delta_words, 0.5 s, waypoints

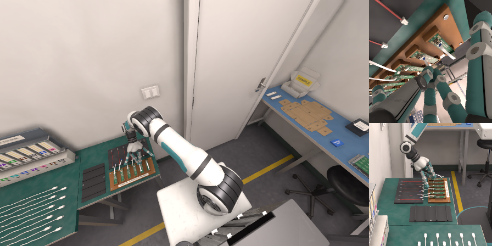R -312 867 358, 21 75 -63, 22 -66 -71, 0, tips 0 -5 150, 99 -32 140, 6 5 151, -6 5 151, -99 -32 140. Base. Camera 1731, 0 77 63, 100 0 0

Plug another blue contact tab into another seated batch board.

R up 3 away 1t500510495i504499496m493493496r507493496l496498496 B500500500
